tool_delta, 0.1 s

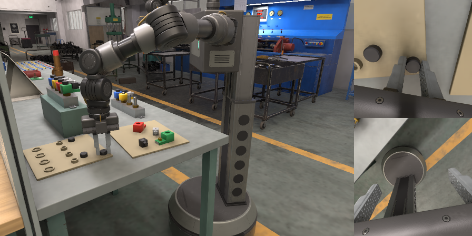R -129 90 1495, 0 100 0, -13 0 99, 110. L -246 380 753, 0 100 0, 93 0 35, 23. Base. Camera 1253, 0 33 94, 100 0 0

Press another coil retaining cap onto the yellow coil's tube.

R500500500 L500500500500500500477 B500500500
